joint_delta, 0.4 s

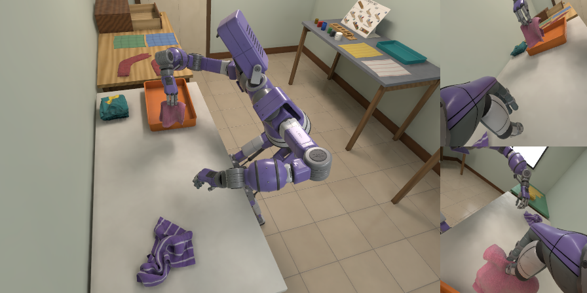R joints 109 49 -53 101 109 -88 -36, 476 -131 227, -1 0 -100, 0 100 0, 0, tips 15 34 125, 22 50 126, 3 50 127, -12 47 121. L joints 78 99 -57 114 129 -42 -53, 428 335 121, 11 -14 -98, -63 75 -18, 25, tips 14 -27 125, 21 -67 125, 4 -67 125, -13 -68 122. Torso joints 343. Base. Camera 604 976 1034, -23 -66 -71, -96 28 5

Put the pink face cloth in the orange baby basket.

R499501501500501500499499t504536483i497480490m502488493r500501500 L500500501501498500503501t500500500i500500500m500500500r500499500 B508433500
